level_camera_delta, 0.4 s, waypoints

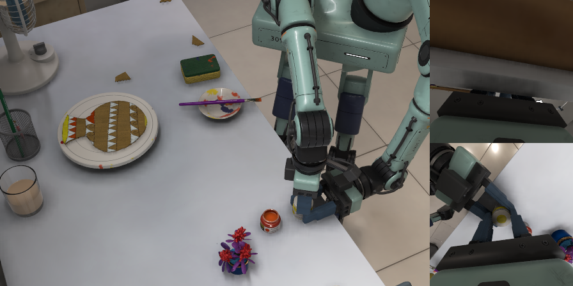R 155 1116 818, 1 100 0, -20 0 -98, 40. L 151 1145 818, -91 0 -42, 42 0 -91, 42. Camera 1910, -2 75 66, 100 3 0

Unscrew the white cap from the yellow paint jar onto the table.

R499500498499387500490 L501502500499501500490
